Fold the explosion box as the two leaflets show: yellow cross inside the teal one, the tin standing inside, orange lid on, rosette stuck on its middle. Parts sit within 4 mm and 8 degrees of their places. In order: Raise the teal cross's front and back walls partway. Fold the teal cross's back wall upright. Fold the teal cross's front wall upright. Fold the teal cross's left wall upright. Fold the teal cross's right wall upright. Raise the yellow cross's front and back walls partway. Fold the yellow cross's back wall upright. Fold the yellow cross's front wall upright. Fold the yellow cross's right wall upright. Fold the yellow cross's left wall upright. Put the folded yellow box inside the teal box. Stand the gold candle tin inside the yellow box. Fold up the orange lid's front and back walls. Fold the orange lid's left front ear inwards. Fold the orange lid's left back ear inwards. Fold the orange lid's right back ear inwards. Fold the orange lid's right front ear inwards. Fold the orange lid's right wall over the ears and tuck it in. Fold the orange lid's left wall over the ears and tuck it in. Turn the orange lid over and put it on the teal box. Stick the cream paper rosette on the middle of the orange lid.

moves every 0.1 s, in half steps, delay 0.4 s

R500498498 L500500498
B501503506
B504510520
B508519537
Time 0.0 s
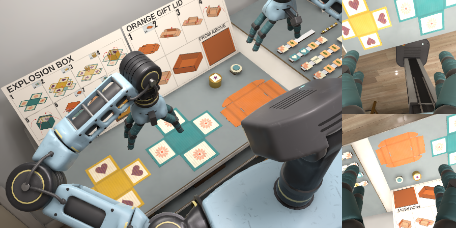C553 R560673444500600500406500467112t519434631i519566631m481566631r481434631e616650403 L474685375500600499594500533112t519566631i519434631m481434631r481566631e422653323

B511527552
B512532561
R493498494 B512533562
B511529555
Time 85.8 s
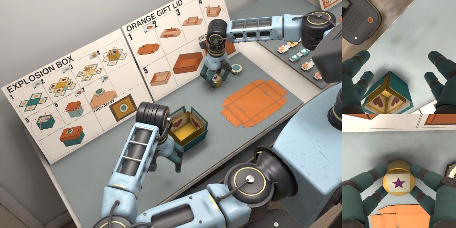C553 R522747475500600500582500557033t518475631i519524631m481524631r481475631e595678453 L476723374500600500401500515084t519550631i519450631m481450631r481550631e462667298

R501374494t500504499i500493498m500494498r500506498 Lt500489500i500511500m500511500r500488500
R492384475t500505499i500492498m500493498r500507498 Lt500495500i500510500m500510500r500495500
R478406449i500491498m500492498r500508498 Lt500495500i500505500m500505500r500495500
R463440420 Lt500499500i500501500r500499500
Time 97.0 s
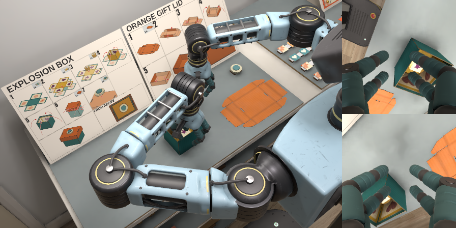C553 R508726446499600500600501504029t519478631i519523631m481523631r481479630e587668450 L502725399500600500418500557029t519523631i519478631m481477631r481522631e459667339

R572518551500466500500t500499501i500502501m500501501r500497502 L620518547500592498500t500503501i500495502m500496502r500505502
R563526545502470500500r500498501 L620526547501592496500i500494502
R554534539502474499500 L618532547501592496500
R547540533504476501500t500499500 L616538546501592494500
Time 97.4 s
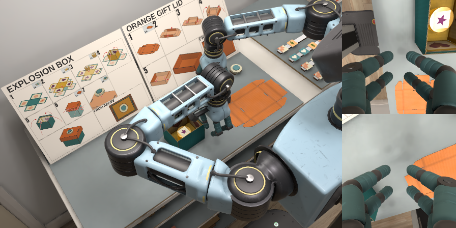C553 R521727455499600500597500526021t519481631i519518630m481519630r481482630e600669456 L521727407500600500458500591015t519517630i519486629m481485629r481514629e466668357

R540542529504480501500 L614542546500590494500
R539544526504482501500 L614546546500590494500
R537546526506482501500 L616546546501590494500
R537548526506482501500 L614548546501590494500
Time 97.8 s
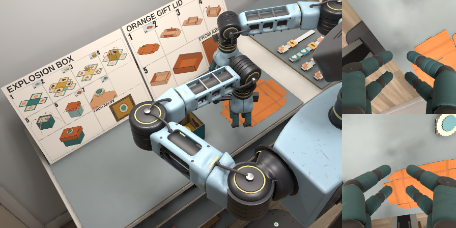C553 R531732463499600501591500542023t519480631i519519631m481519631r481481631e609671458 L541732415501600499510501599022t519519631i519482631m481481631r481518631e480672374

R535544523505482503500 L608544544501586494500
R525530515 L577532530501562494500
L542516515
R502506499
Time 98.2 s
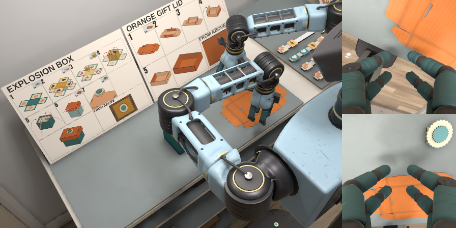C553 R537740468498600503585500552023t519480631i519519631m481519631r481480631e615674459 L560739423503600496558502581023t519520631i519481631m481481631r481519631e497676385

L500500500
hold
R500498498
R502498499
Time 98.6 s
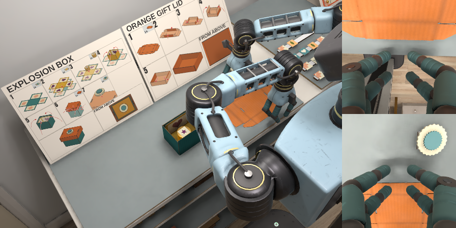C553 R542745471496600505582500557023t519480631i519519631m481519631r481480631e618675459 L572744428503600494582501558023t519520631i519481631m481481631r481519631e507678388

hold
hold
R497498495 L495498495
hold
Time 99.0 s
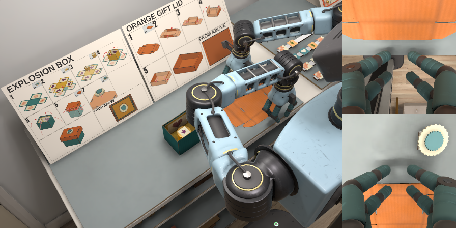C553 R541745471496600505582500557023t519480631i519519631m481519631r481480631e618675459 L572745428504600495582500557023t519520631i519481631m481481631r481519631e507678388

hold
hold
hold
R497518497500498500500 L496522499
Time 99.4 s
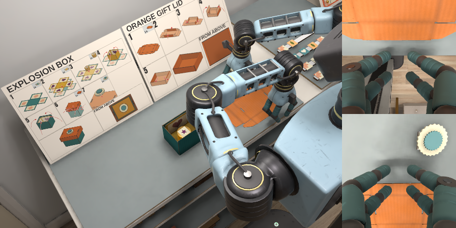C553 R541745471496600505582500557023t519480631i519519631m481519631r481480631e618675459 L572744428504600495582500558023t519520631i519481631m481481631r481519631e507678388

R493536496 L494540500500498502500
R493542494 L494546500
R497534495 L494536500
R505520489 L493520504
R510508486 L492510508
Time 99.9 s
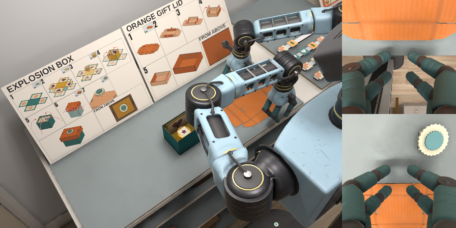C553 R541746471496600505582500558023t519480631i519519631m481519631r481480631e617676459 L571746428504600495582500558023t519520631i519481631m481481631r481519631e507680388

R508502485 L492502508
hold
hold
hold
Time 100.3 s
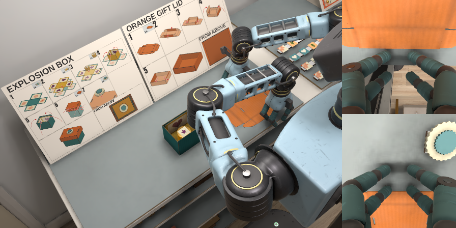C553 R541752470496600505581500558023t519480631i519519631m481519631r481480631e617678459 L570752429503600495581501558023t519520631i519481631m481481631r481519631e508681388

R502498492 L493498502
R504494493r500500501 L493494502
R504490491m500501501 L493490504t501500501
R504488491 L493486504i500499501
R505486487m500501500 L493484504
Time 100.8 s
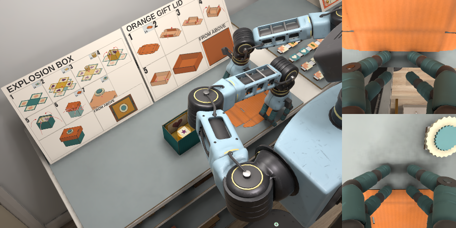C553 R541751470496600505581500558023t519480631i519519631m481519631r481481631e617678459 L570752429503600494581501559023t518519631i519481631m481481631r481519631e508682388

R506484485499498498500r500499500 L492482506
R508482484497498495500 L489480510504500501500t501501500i500499500
R511484482495498495500m500502500 L486480515507500504500
R512484478493500494500 L483482516
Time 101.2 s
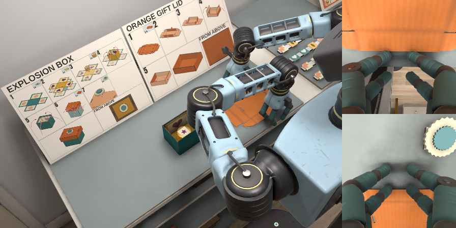C553 R541750470496600505582500558023t519480631i519519631m481519631r481481631e618677459 L570751429504600494581501558022t518519631i519481631m481481631r481519631e507681388

R514488477493500494500r500499500 L483486518509500506500
R516494477491498494500 L482490520507500506500i500499500
R516498477491498494500 L480496522509500506500
R517506475490498491500m500501501r500498501 L480502524510500509500
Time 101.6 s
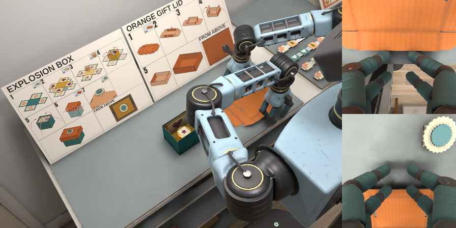C553 R542747468496600505582500558023t519480631i519519631m481520631r481481631e618676459 L569747430503600495581500558022t518519631i519481631m481481631r481519631e507679388

R517512473488500491500 L477510525512500509500i500499500
R517520475485500488500r500498501 L480518524514500512500
R516526479483500487500 L481524520515500512500t500502501
R510532484483500487500 L486528515515500514500
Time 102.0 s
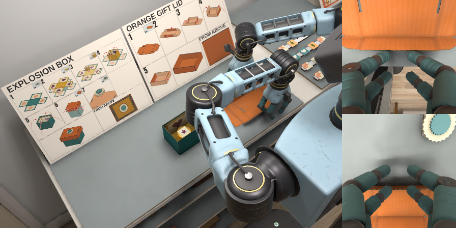C553 R544744465499600501581500558023t519480631i519519631m481520631r481481631e619675459 L567745433501600500581499558022t519519631i519480631m481481631r481519631e506677388

R509532488485500488500r500497501 L489528510514500512500i500501500
R505522489m500500501 L494516509
R504506491m500499500r500498501
hold
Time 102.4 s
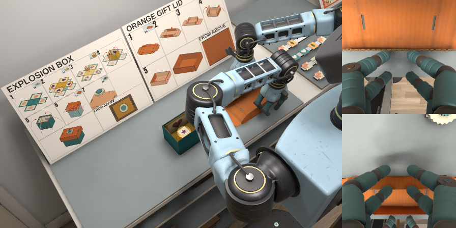C553 R547746461506599491581500558023t519480631i519519631m481520631r481481630e617677459 L564746437494599509581499558024t520519631i519480631m481481631r481519631e507676388

R501498494 L498498500
R498476500507500506500m500499500 L499476496493500496500t500501500
R495452503514500510500m500498500 L502452490486500490500
R495452505514500510500 L505452489486500490500i500501500
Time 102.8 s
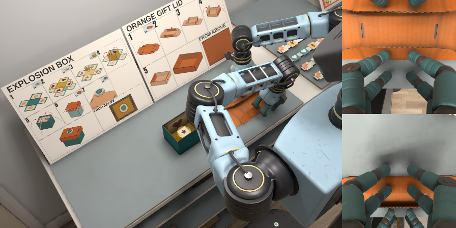C553 R547749460510599486581500558023t519480631i519519631m481521631r481480631e616678459 L563749438490599514581500558024t519520631i519480631m481481631r481519631e508676389

R498468501509500506500m500499500
Rm500501500r500501500 Lt500499500
Rm500501500
Rr500501499 Li500499500
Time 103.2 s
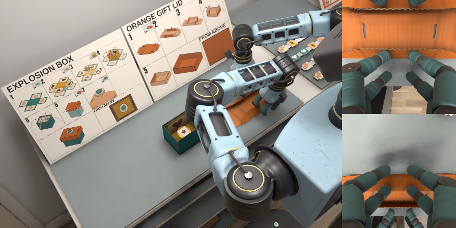C553 R547745461507599491581500558023t519480631i519519631m481519631r481479632e618675459 L564745438493599510581500559024t519521631i519480631m481481631r481519631e506675389

hold
hold
R510498492502528499500 L485498488500470498500
R519498488504558499500 L471496478499442496500
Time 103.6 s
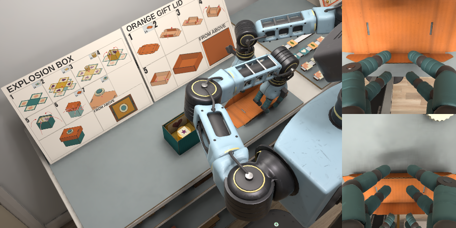C553 R547742461505600493581500558023t519480631i519519631m481520631r481480632e619675459 L564743437495600507581500558023t519520631i519481631m481481631r481519631e506674389

R529496485506580500500 L458496471500418494500
R529496483506588500500e535492501 L455496468500412494500
R531496483504590499500 L453496467499410496500
R531496483504590499500 L452496469497408495500
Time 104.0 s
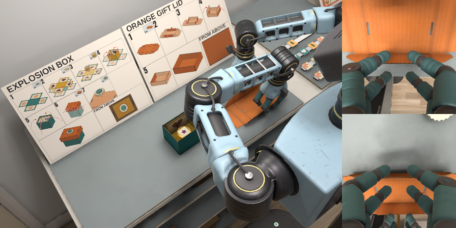C553 R548742461505600493585500552023t519480631i519519631m481520631r481480631e621675459 L563743437495600507577500564023t519520631i519480631m481481631r481519631e504674388

R531496483504590499500 L452496469497408495500
R531496483505590497500 L454496470498408493500
R531496483505590497500 L455496468498410493500
R531496483505590497500 L455496468498410493500
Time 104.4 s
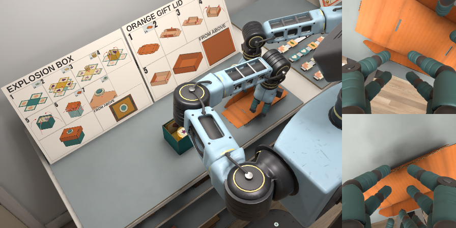C553 R552742459502600495600499505023t519480631i519519631m481520631r481480631e628674459 L556742432495600504536498593023t519520631i519480631m481481631r481519631e496675384

R531496485506590500500 L453496467498408493500
R529502483504586499500 L456502468497412495500
R516530477504562499500 L469536478499438498500
R503560474 L483568487498466500500
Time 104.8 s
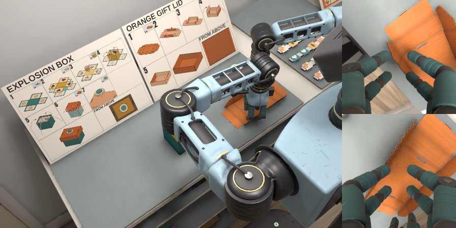C553 R558741457500600497589498455023t519480631i519519631m481520631r481480631e634674459 L548741427498600502484498599023t519520631i519480631m481481631r481519631e488676380

R497568479 L493566494
R499554489 L496540501
R501532496 L485514519
L476500539
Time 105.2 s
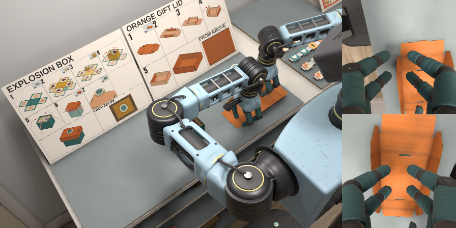C553 R562744454500600500561500421023t519480631i519519631m481520631r481480631e636676458 L542744423500600500443500582024t519520631i519480631m481481631r481519631e483680375

L479492559
R502508499r500501500 L497486569
L526486558
L550490538
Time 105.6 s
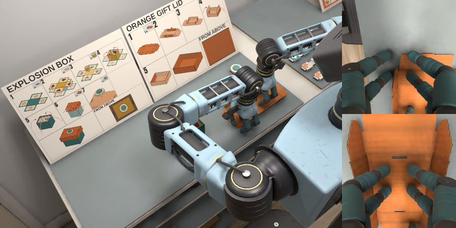C553 R561751452500600500559500420023t519480631i519519631m481519631r481480631e635679458 L540751424500600500441500581023t519520631i519480631m481480631r481519631e484682375

Rr500501501 L555496512
L542500496m500501499
Ri500501501 L523502491
Rr500501501 L510500492
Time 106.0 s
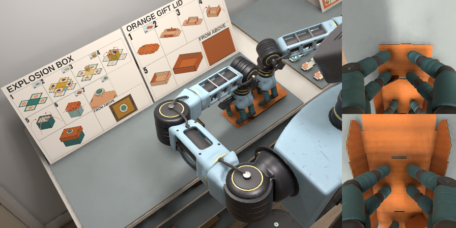C553 R561751452500600500559500420023t519480631i519519631m481519631r481480631e635679458 L541749434500600499441501581024t519520631i519480631m481480631r481519631e490681380

Rt500501501m500501501
L499494498
Rt500501500r500501500 L480468505m500499501
Rt500500499r500501500 L460442512
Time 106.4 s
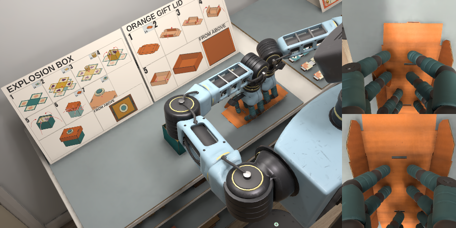C553 R561751452500600500559501420023t519480631i519519631m481519631r481480631e636679458 L547749435500600500441500581023t519520631i519480631m481481630r481519631e493682382

L435444521
L418466529
Ri500502501 L411486533
L413502534
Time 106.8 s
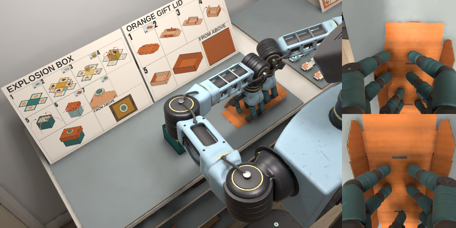C553 R561751452500600501559501420023t519481631i519519631m481520631r481480631e635678458 L546747435500600500441500581023t519520631i519480631m481481631r481519631e492680381

Rr500502500 L436538525
Rt500500501 L468570511
L504566483
Ri500502500 L530538462
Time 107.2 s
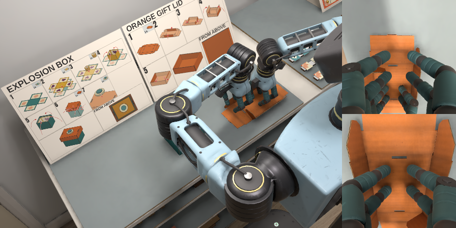C553 R561751452500600500559500420022t519481631i519519631m481519631r481480631e636679458 L533741440500600500441500581024t519520631i519480631m481480631r481519631e487677379

L554506458
L567490474
L566488507
Rr500502499 L553492536
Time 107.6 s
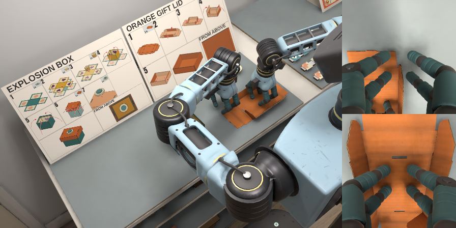C553 R561751452500600500559500420023t519481631i519519631m481520631r481480631e636678458 L528750441500600499441501581024t519520631i519480631m481480631r481519631e487681378

Rt500499499 L530496545
L511500538
Rr500499500 L500500523
Rm500502501
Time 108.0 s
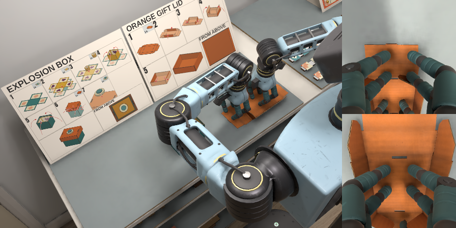C553 R561751452500600501559501420024t519481631i519520631m481520631r481480631e636679458 L538749438499600500441500581024t519520631i519480631m481480631r481520631e491681381

Rt500501500i500497500m500497500r500503500
Rt500505499i500492498m500492498r500508498 L499494498
Rt500507498i500489496m500489496r500511496 L497468479
Rt500499501i500501501m500502501r500498501 L497442462
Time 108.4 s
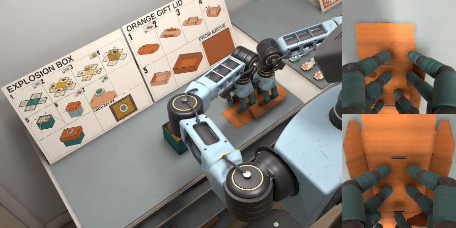C553 R561751452500600500559500420024t519480630i519520631m481519631r481482631e635679458 L540749444500600499441500581024t519520631i519480631m481480631r481519631e496681383

Rr500493502 L497444462
Rt500494503m500509503r500492503
Rt500494502i500507502m500509502r500492502
Rt500494502i500507502m500509502r500493502
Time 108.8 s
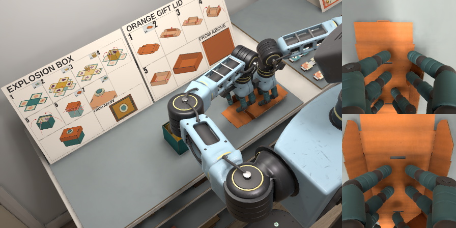C553 R562752452500600500559500420012t518485629i519513629m481513629r481488629e635679458 L540746443500600500441500581024t519520631i519480631m481480631r481519631e493679382

Ri500507502m500508502r500493502
Rt500494502i500507502m500507502
Ri500507501m500507502r500494501
R502500499i500507501r500494501
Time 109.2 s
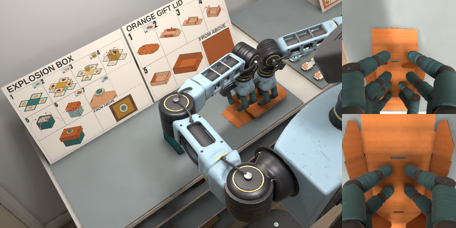C553 R562751452500600501559500420018t518483630i519516630m481517630r481483630e635679458 L540741439500600500441500581024t519520631i519480631m481480631r481519631e490678381

R507464504r500495501e512480501
R515426514e525464500
R526424546t500500499i500498500m500499500r500502500 L500498498
R536450579t500503499i500496499m500496499r500503499 L505498497
